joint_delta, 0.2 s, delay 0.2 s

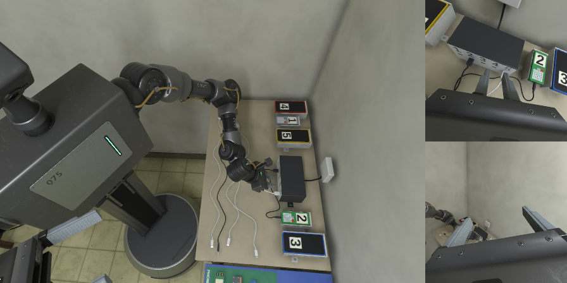R joints 100 51 -48 142 -42 -7 -71, 389 -67 746, 36 93 -7, 86 -30 41, 110. L joints 13 50 -56 110 23 -82 80, 461 424 111, 49 45 -75, 68 -73 0, 27. Torso joints 913. Base. Camera 569 10 1104, -37 36 -86, 78 62 -7

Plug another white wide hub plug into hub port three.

R501500500502500499502500 L592582318562544306764500 B500500500
